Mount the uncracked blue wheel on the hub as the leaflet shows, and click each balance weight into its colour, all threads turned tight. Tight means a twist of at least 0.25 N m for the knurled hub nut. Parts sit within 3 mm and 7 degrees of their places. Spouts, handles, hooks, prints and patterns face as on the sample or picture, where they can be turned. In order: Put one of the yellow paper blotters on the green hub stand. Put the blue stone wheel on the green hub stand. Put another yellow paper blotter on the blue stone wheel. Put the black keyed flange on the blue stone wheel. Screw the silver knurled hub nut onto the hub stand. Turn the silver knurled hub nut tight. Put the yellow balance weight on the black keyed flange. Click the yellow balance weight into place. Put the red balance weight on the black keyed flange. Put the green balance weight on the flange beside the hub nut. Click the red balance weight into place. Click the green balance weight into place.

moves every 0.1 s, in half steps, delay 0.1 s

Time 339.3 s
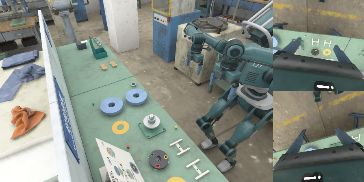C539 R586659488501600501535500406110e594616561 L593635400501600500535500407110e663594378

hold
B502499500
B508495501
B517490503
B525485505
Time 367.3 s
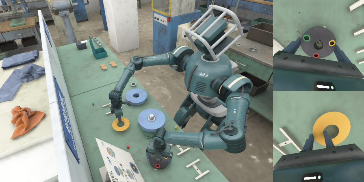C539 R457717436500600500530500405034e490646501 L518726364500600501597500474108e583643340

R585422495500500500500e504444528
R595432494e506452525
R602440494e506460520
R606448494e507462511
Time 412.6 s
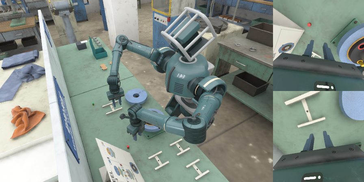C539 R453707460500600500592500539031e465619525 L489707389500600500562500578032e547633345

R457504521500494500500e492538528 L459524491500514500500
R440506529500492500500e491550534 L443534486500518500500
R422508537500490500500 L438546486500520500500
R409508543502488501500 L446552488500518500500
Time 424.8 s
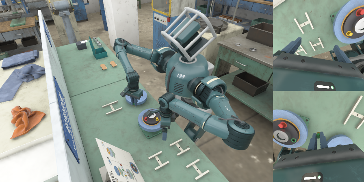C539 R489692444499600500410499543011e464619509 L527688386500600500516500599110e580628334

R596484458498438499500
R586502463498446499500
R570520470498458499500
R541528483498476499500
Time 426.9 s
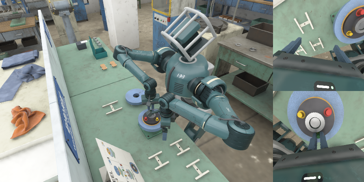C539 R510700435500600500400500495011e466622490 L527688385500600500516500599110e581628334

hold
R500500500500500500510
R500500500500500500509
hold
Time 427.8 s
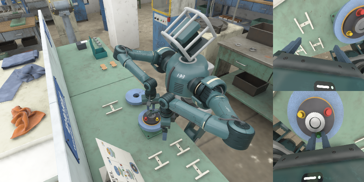C539 R510700435500600500400500495020e466621490 L527688385500600500516500599110e581628334

R500482500
R500488500
hold
hold
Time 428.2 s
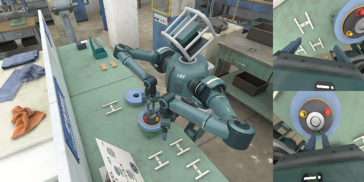C539 R510696435500600500400500495020e466620491 L527688385500600500516500599110e581628334

R500500500500500500480
hold
hold
hold
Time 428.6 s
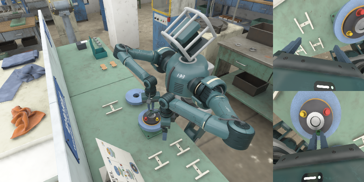C539 R510696435500600500400500495008e466620491 L527688385500600500516500599110e581628334

R500502500
R500506500
R500512500
R500516500
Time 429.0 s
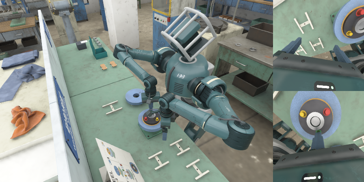C539 R510696435500600500400500495000e466620491 L527688385500600500516500599110e581628334

R500522500
R500528500501500498500
R500532500
hold
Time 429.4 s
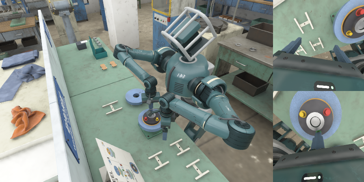C539 R510697435499600500400499495000e466620491 L527688386500600499516501599110e580628334

R500530500
R500514500
R500496500
R500478500
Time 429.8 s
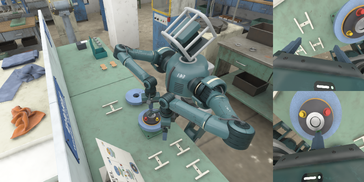C539 R510697435500600500400500495000e466620491 L527688386500600500516500599110e581628334

R500462500
R500470500
hold
hold
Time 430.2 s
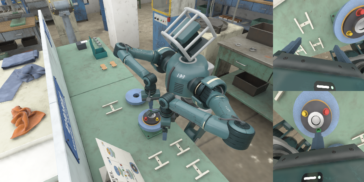C539 R510692435500600500400500495000e466618493 L527688385500600500516500599110e581628334

hold
R493500508500500500540
R485498517500500500540
R471496532500500500540
R459492545500500500540
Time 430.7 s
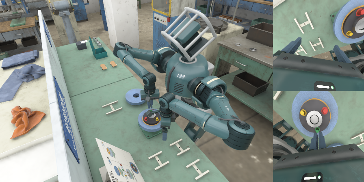C539 R508691437500600500400500495014e465619498 L527688385500600500516500599110e581628334

R445490560499500502540e491500588
R438490568501500503540e495502600
R440490564502500501540e501504594
R449492553502500501540e503510579
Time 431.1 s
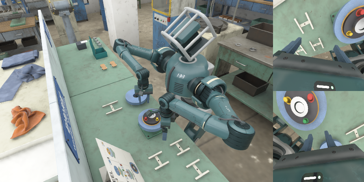C539 R498689448500600499400500495045e464619512 L527688386500600500516500599110e581628334

R466494538502500501540
R479496523502500501540
R489498510500500500538
hold
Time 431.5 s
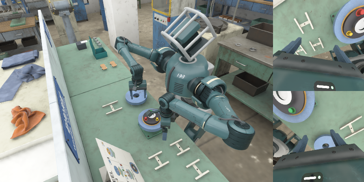C539 R491688456500600500400500495086e465621526 L527688385500600500516500599110e581628334

R500500500
hold
hold
hold
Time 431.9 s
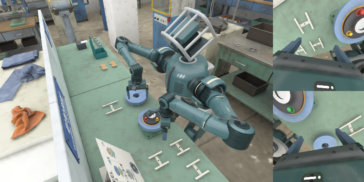C539 R491688457500600500400500495110e465621526 L527688385500600500516500599110e581628334

hold
hold
hold
hold
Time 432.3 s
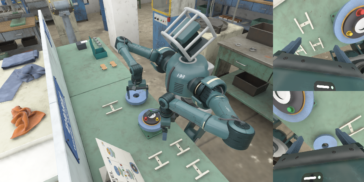C539 R491688457500600500400500495110e465621526 L527688385500600500516500599110e581628334

hold
hold
hold
hold
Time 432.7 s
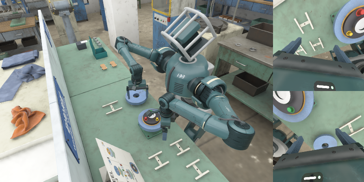C539 R491688457500600500400500495110e465621526 L527688385500600500516500599110e581628334

done
